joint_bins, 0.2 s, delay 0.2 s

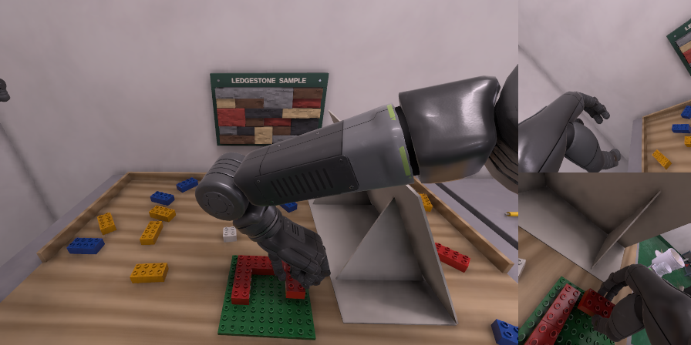R joints 139 -1 -123 91 122 -99 162, 445 -46 70, 0 0 -100, -2 -100 0, 27, tips 15 25 124, 23 67 125, 6 67 125, -10 43 56, -22 42 51. L joints 120 65 -50 118 58 -109 50, 448 366 360, 49 18 -85, -80 -30 -53, 50, tips 15 -14 124, 23 -80 126, 6 -80 126, -10 -40 66, -22 -40 59. Torso joints 179. Base. Camera 175 6 427, 88 4 -48, 4 -100 0

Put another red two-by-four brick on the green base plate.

128 129 128 129 128 128 128 32 128 128 128 128 128 128 128 128 128 128 128 128 128 128 128 128 128 128 128 128 128 128 133 128 128 128 128 128 128 128 128 128 128 128 128 128 128 128 128 128 128 128
